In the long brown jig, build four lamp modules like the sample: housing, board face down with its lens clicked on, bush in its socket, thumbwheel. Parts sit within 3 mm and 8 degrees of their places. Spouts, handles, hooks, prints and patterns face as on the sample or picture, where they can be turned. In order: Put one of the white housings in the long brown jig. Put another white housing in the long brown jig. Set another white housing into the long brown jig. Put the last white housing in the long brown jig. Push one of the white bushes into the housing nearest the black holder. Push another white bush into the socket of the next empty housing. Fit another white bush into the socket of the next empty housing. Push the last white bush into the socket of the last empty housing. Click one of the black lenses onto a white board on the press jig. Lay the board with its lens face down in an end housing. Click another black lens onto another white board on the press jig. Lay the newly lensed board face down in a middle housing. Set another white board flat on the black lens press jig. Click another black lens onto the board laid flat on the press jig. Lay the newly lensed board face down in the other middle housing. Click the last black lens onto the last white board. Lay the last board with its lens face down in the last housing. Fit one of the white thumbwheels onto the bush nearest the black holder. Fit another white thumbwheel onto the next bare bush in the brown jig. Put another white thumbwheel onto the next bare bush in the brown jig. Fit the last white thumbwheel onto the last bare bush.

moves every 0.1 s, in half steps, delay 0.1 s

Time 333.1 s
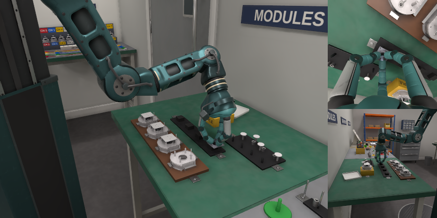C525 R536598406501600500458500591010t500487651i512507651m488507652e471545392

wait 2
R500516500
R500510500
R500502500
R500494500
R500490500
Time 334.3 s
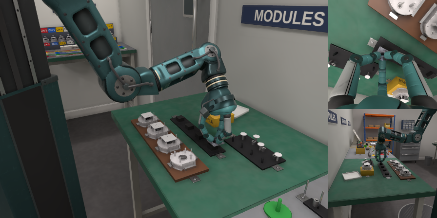C525 R536596406500600500458500591010t500487651i512507651m488507652e470546392

hold
hold
hold
R496500503491500495500
R493500509482500491500
R485502517469502487500
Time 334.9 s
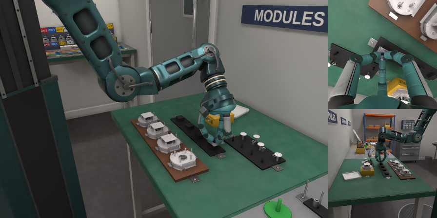C525 R536596407502600496458505591010t500487651i512507651m488507652e470546393

R479504522456502481500
R480506526450502478500
R482508525452500478500
R487512518463500482500
R494514511474500488500
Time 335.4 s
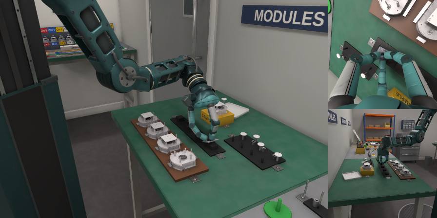C525 R532597411518591461463542583010t500487651i512507651m488507652e468544403

R499512504487500494500
hold
R500504498m527484480
hold
hold
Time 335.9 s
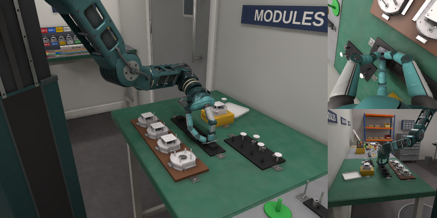C525 R531600412523584451466554577010t500487651i512507651m488507652e469541408

Rt500516491i479488486m521488486
R500500498498500500500t500506497i492496496m508495496
Rt500499500i501500500m499500500
Rt500499500
Rt500498500i501501500m499501500
Rt500498500i501501500m499501500
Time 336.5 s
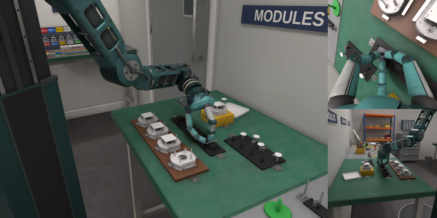C525 R531599412523584450466555576014t500485652i514508652m486508652e469541408

Rt500498499i502501499m498501499
hold
Rt500499500
Ri501501501
R500498502t500499501m499501501
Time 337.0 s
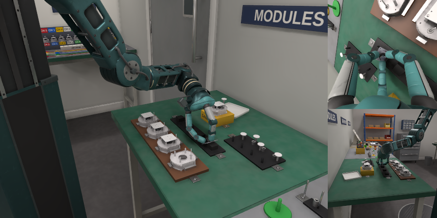C525 R531600412523584450466555576019t500483651i515509651m484509651e469541408

R497492507t500498501i501501501
R496484511
R494480511
R494480511
hold
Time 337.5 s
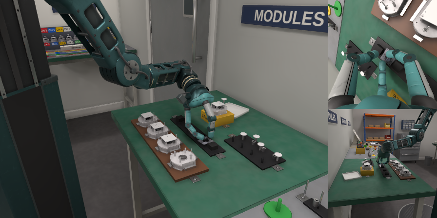C525 R531597413523584450466555576022t500481652i516510652m483510652e469541408

R498496502
hold
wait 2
Rt500509501i508505500m492505500
Rt500519492m493504499
Rt500525485i508505500m492505500
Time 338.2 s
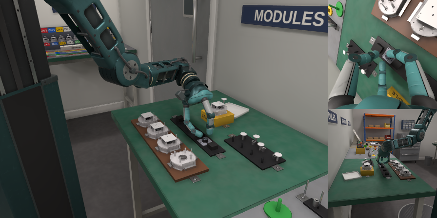C525 R530595414523584450466555576024t500485653i520512652m480512652e468541408

Rt500524483i509505500m491505500
Rt500520480i508505500m492505500
Rt500517481m494503500
Rt500514482
Rt500511481
